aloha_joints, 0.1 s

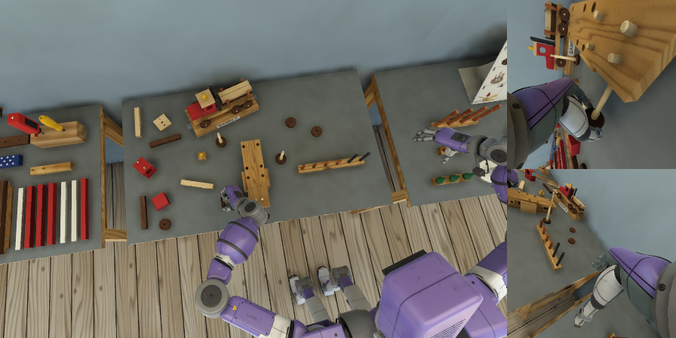R joints 92 76 -44 95 94 -76 -12, 509 -382 236, 0 0 -100, 88 48 0, 96, tips 15 -12 123, 21 106 124, 4 106 125, -13 107 122. L joints 106 59 -99 104 32 -75 39, 552 365 44, -3 63 -77, -99 10 12, 27, tips 15 -17 124, 15 -73 125, 6 -45 62, -10 -42 56. Torso joints 428. Base. Camera 370 289 1181, 24 -6 -97, -26 -96 0
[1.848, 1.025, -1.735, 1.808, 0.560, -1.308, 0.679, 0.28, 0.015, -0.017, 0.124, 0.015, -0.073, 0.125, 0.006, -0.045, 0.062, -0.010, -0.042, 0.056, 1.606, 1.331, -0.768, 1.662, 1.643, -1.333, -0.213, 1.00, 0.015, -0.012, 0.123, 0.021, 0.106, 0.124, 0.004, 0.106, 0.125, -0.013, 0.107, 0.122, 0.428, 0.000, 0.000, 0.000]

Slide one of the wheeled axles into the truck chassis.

[1.846, 1.015, -1.732, 1.813, 0.558, -1.322, 0.686, 0.12, 0.016, -0.036, 0.120, 0.017, -0.056, 0.121, 0.006, -0.045, 0.062, -0.010, -0.042, 0.056, 1.606, 1.331, -0.768, 1.662, 1.643, -1.332, -0.214, 1.00, 0.015, -0.012, 0.123, 0.021, 0.106, 0.124, 0.004, 0.106, 0.125, -0.013, 0.107, 0.122, 0.428, 0.000, 0.000, 0.000]
